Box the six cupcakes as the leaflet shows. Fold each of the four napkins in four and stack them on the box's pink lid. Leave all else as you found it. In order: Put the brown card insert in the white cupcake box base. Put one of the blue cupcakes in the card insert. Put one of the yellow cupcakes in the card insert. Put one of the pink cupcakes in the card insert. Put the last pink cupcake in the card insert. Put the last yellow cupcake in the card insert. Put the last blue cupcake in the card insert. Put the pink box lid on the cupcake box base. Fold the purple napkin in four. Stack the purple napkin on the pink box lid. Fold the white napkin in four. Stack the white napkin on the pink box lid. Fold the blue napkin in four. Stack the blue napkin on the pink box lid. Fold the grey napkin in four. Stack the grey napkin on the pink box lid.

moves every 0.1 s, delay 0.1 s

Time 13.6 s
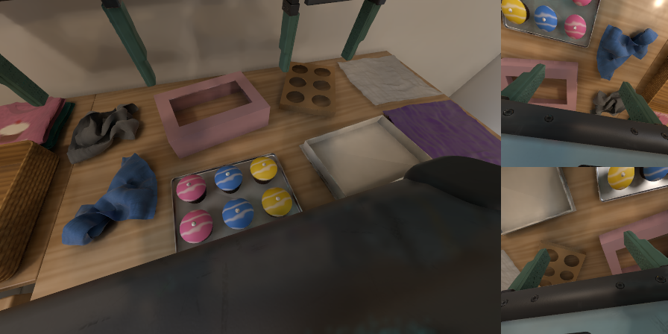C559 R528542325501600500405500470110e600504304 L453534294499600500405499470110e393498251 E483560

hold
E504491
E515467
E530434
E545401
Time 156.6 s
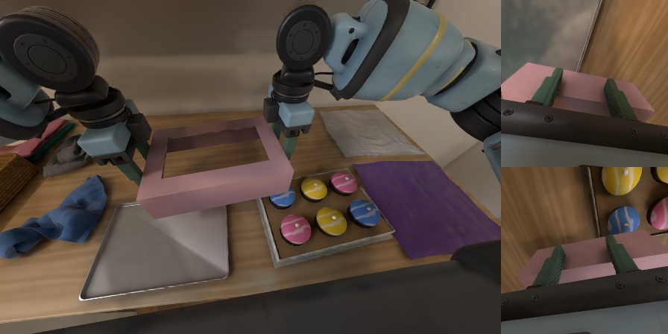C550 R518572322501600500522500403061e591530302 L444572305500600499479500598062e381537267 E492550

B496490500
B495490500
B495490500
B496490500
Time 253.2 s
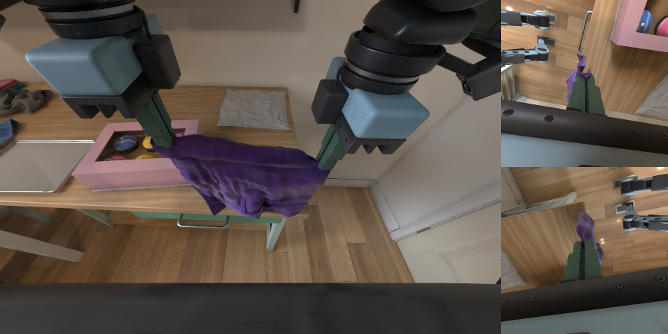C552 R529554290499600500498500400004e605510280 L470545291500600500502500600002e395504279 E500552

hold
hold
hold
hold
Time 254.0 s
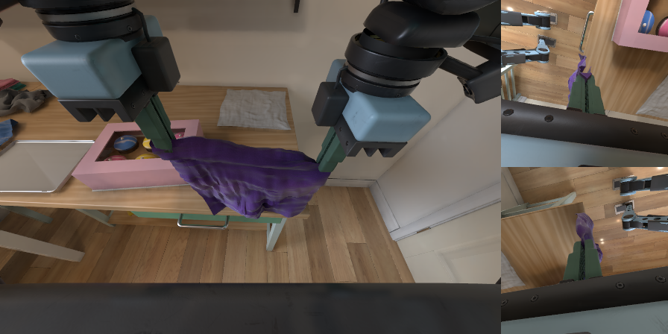C552 R529554290500600500498500400004e605510280 L470545291500600500502500600002e395504279 E500552

hold
R500501501 L499502501
R500503503 L499504503
R501507505 L500507507
R501510507500500499500 L500510510
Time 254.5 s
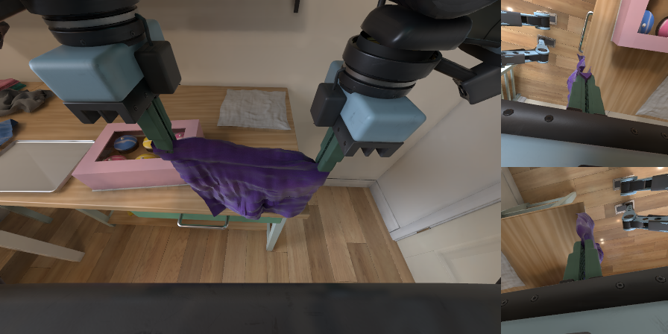C552 R529556292500600500498500400004e605511281 L469547293500600500502500600002e395506279 E500552

R500512509 L500514511
R500513511 L499515512
R500513511 L499515513500499500500e500506503
R501513511 L500515514e501505503
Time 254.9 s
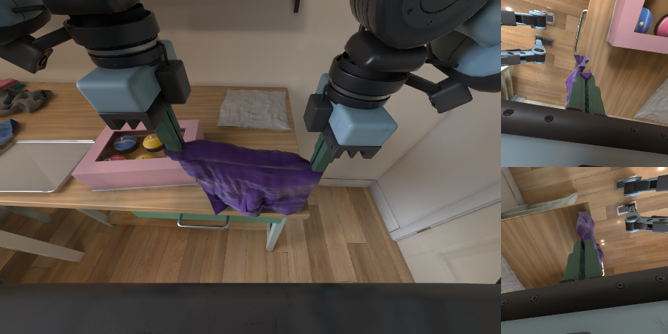C552 R529561296500600500498500400004e604514282 L469553298500600500501500600002e395509281 E500552

R500513511 L500515514
R500513512e498505503 L500515514
R500513512e498505503 L499514514500501500500
R501512512500501500500e498506503 L499514515
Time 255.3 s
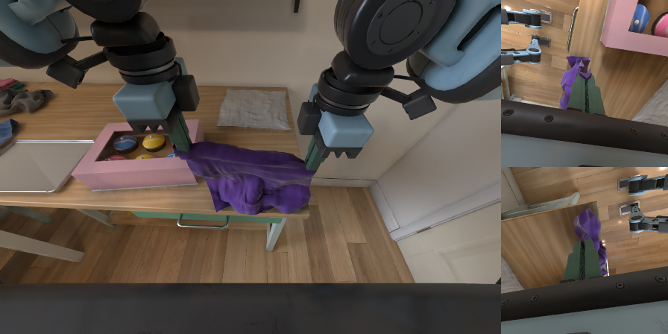C552 R529568301500600500498500400004e604517284 L469560305500600499502501600002e396512283 E500552

R500512512e498505503 L500514515500501501500
R500512513500501500500e499506503 L500513515501501501500
R501512513 L500514515501501500500
R500512512500501500500 L499514515500501500500
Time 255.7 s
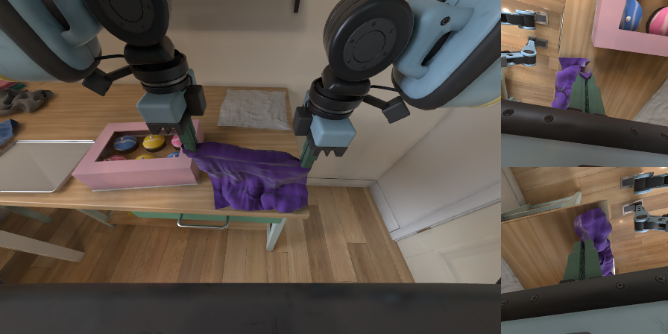C552 R529572306500600499497499400004e603520285 L469566310500600500503500600002e397516285 E500552

R500511513500502500500 L499513515500501500500
R500512512 L500513515
R500512513 L500514514500501500500
R500511513500501499500 L500514515
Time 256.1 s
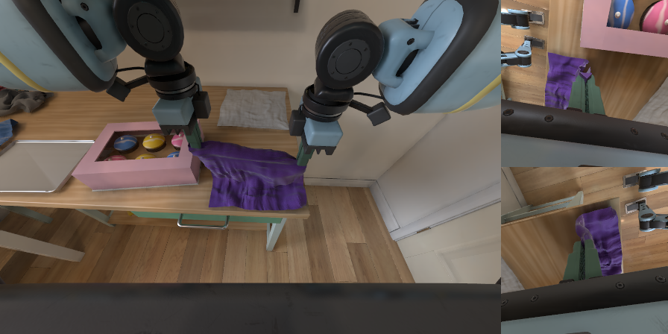C552 R529578312500600499495499400004e602523287 L469572317500600500505500600002e398520288 E500552

R501511513 L500514515500501500500
R501512512501501500500 L499514515
R500512512 L500513514501501500500
R500512513500501500500 L500514514
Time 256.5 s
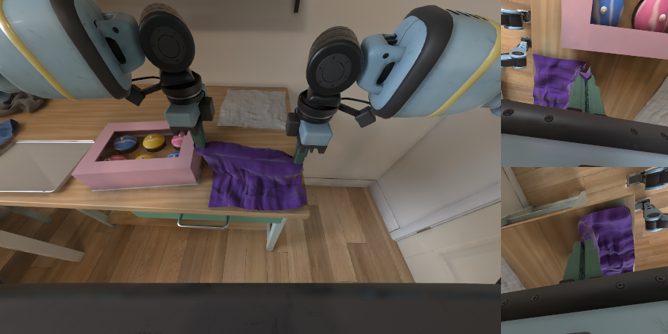C552 R529583317501600500494500400004e600526289 L469578323500600500506500600002e400524290 E500552

R500511513 L500514515500501500500e506505504
R500512513500501500500e496503503 L499514515e506506504
R500512513500501500500 L500513515500501500500e506506504
R500511513501502500500 L500513515
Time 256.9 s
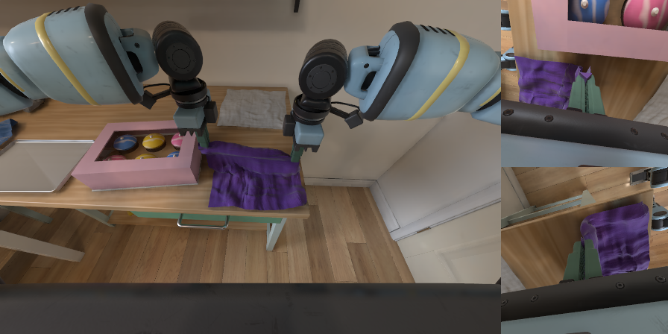C552 R529588323500600499492499400004e598528290 L469584330500600499507501600002e403526291 E500552

R500512512 L500514515501501500500
R500511512500501500500 L500514514501502500500
R500511513 L499514514
R501511514500501500500 L500513515500501500500
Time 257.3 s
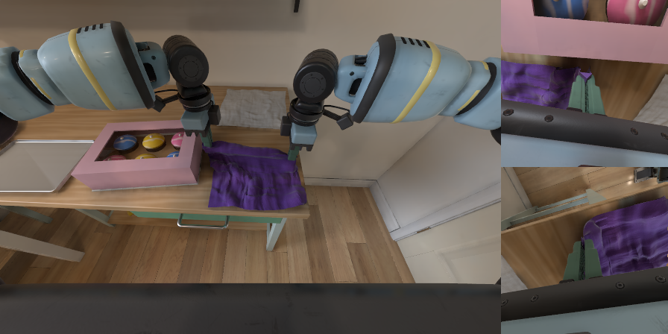C552 R529593329500600499491499400004e596531292 L469590336500600500509500600002e406530293 E500552

R500510514 L500513516
R500510514500501500500 L500512516500501500500
R500509515500502500500 L500511516
R500507516 L500510517500501500500
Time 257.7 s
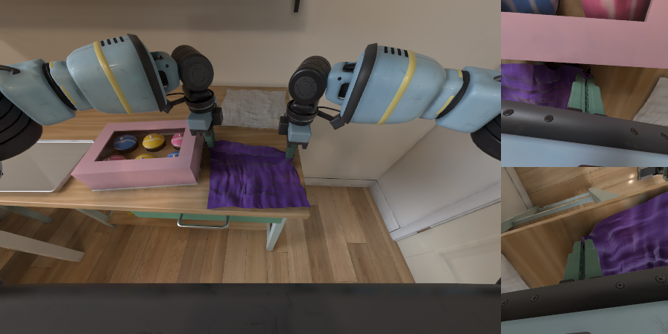C552 R529597335500600499489499401004e593534293 L469595343500600500511500599002e410534295 E500552

R500506516501501500500 L500510518500502500500
R501506515 L500510517
R501506514500501500500 L501509515501501500500e512504504
R500505512 L500507513e510503503
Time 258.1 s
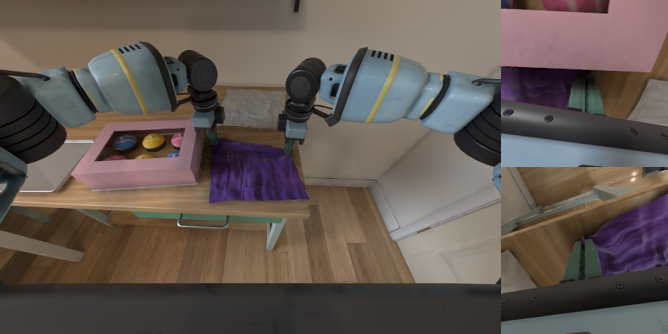C552 R529600342500600500487500401004e590537295 L469599351500600500513500599002e415537297 E500552

R500504508500501499500 L500505510500501500500e510502503
R500503505 L499505506
R500501503
hold
